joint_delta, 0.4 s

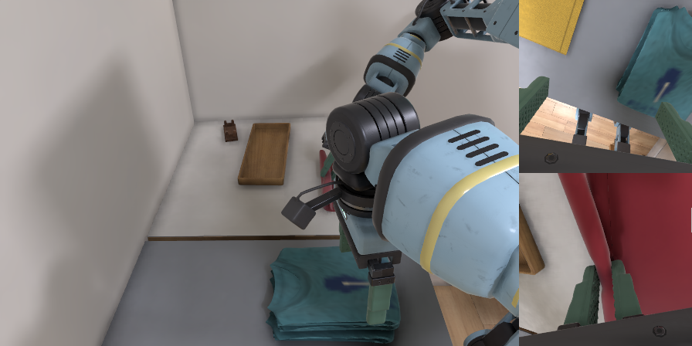R joints 41 82 -56 122 -141 53 -23, 395 -427 30, 43 -8 -90, -88 17 -44, 15. L joints 108 26 -84 96 -90 95 -109, 483 92 229, 0 0 -100, 0 -100 0, 110. Torso joints 468. Base. Camera 621 465 656, -5 -83 -56, -99 11 -8

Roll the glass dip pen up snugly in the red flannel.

R569433515406726642325495 B500500500
